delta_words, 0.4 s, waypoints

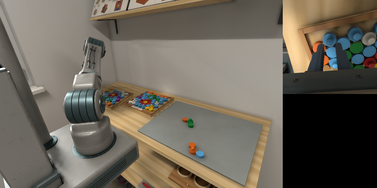R -412 455 1086, -1 100 0, 63 1 78, 21. Base. Camera 524, -4 41 91, 100 9 0

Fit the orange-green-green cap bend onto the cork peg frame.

R right 133 up 7 near 81 cw 23 open 11 B500500500
